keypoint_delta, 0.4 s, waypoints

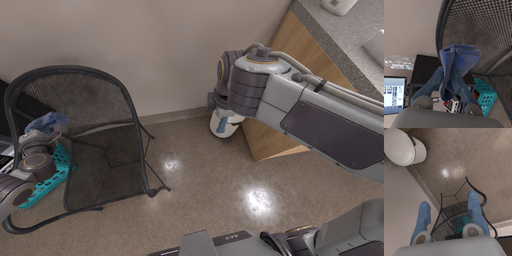R 83 362 192, 0 100 0, 2 0 -100, 72. L -514 421 189, -55 22 80, 12 98 -19, 8. Base. Camera 1235, 0 92 39, 100 0 0

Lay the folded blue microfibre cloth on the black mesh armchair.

R500500500 L474663482522502512523511512 B500500500
